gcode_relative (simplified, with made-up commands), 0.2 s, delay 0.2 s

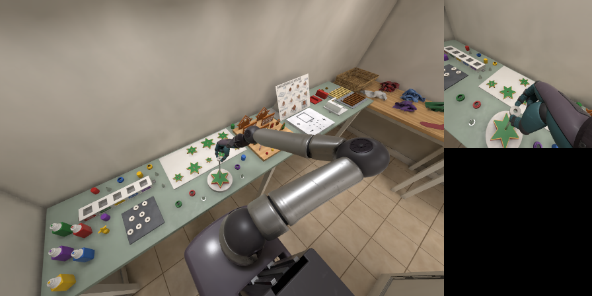R 423 -149 246, -6 37 -93, 99 16 0, 10, tips 15 29 124, 16 63 125, 7 45 62, -10 43 56, -22 41 51. Base. Camera 6 109 890, 55 -36 -76, -55 -84 0

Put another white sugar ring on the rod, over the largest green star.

G91 G1 X-0.1 Y-0.1 Z-12.0 A0.0 B0.0 C0.0 S0.0
